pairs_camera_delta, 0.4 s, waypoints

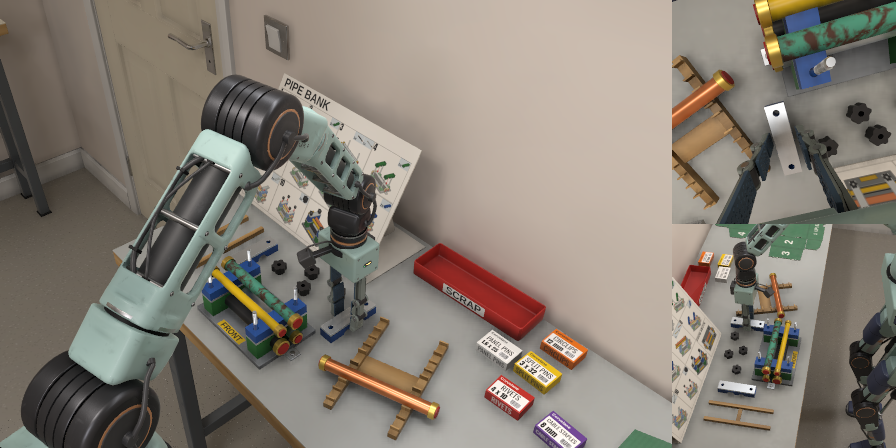R 20 164 1295, -1 78 62, -67 -47 58, 40. Base. Camera 974, 0 -78 -63

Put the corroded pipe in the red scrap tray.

position x=+1 y=-26 z=-21 rotation rx=-0.2 ry=-1.4 rz=-0.2 grip=-1 | base forward=+0 left=+0 turn_left=+0.0
